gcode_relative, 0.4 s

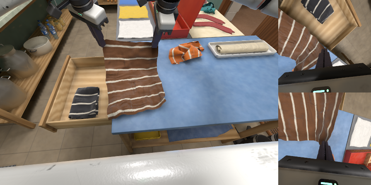R 607 -118 942, 29 6 -96, 96 -1 29, 2. L 618 118 952, 29 -5 -96, 60 79 14, 1. Base. Head -5 56. Camera 141 -6 1249, 56 -5 -83, -9 -100 0

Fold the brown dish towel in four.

T1 G91 G1 X25.7 Y1.3 Z-7.5 A-0.4 B-1.3 C0.0 S0.0
T2 G91 G1 X27.0 Y0.5 Z-6.3 A-0.3 B-1.3 C1.9 S0.0
